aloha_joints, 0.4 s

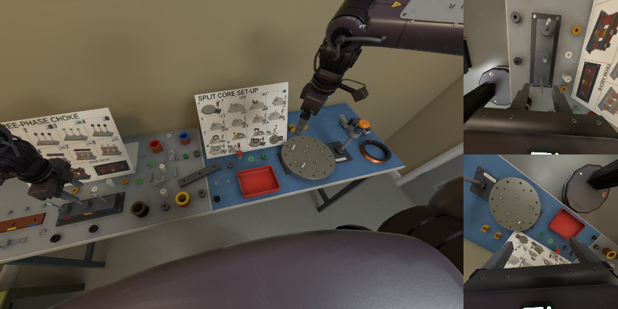R joints 141 56 -142 104 -77 24 89, 464 -351 314, 0 0 -100, -62 78 0, 110. L joints 105 68 -122 89 -72 6 20, 470 436 167, 1 0 -100, 100 -2 1, 44. Torso joints 871. Base. Camera 125 -16 711, 55 -14 -82, -24 -97 0
[1.840, 1.182, -2.128, 1.557, -1.257, 0.098, 0.342, 0.40, 2.462, 0.973, -2.477, 1.809, -1.345, 0.413, 1.562, 1.00, 0.871, 0.000, 0.000, 0.000]

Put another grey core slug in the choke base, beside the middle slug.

[1.760, 1.080, -2.066, 1.747, -1.229, 0.032, 0.600, 0.40, 2.465, 0.974, -2.477, 1.810, -1.348, 0.414, 1.561, 1.00, 0.870, 0.000, 0.000, 0.000]
